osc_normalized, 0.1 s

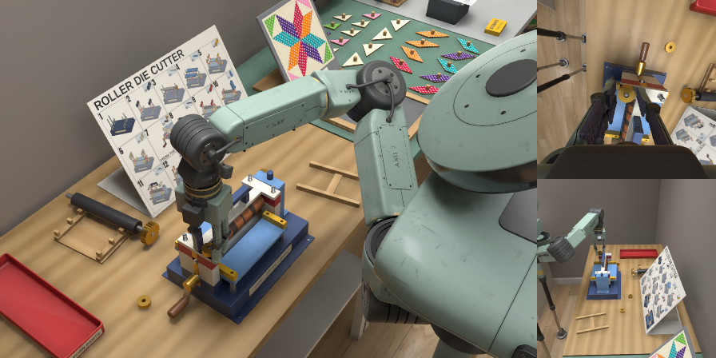R 562 82 178, 0 0 -100, 99 17 0, 33. Base. Camera 58 607 1022, 42 -60 -68, -81 -58 1

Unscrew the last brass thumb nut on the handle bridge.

[0.000, 0.000, 0.000, 0.000, 0.000, 0.000, 0.45, 0.000, 0.000, 0.000]
